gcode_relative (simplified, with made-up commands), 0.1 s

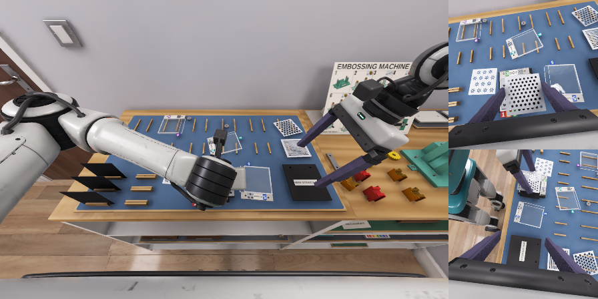R 382 -236 1022, 0 34 -94, 100 1 0, 120. L 383 20 929, 50 0 -87, 1 -100 0, 99. Base. Head 0 50. Camera 147 0 1353, 64 0 -77, 0 -100 0

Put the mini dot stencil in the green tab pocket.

T2 G91 G1 X-0.1 Y0.0 Z-4.1 A0.0 B0.0 C0.0 S95.6
